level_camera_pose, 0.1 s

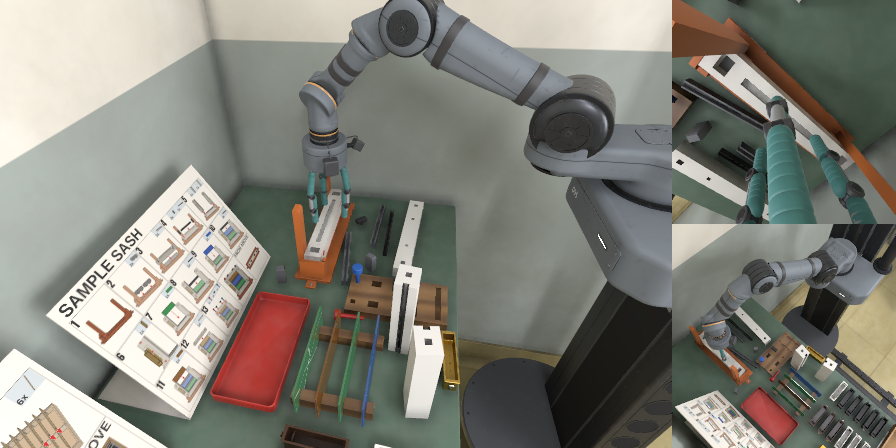R -40 601 784, 0 100 0, -96 0 29, 69. Base. Camera 1468, -2 64 77, 100 3 0
R490650446500600500404500529069 B500500500

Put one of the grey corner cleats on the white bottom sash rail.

R498651438500600500409500542041
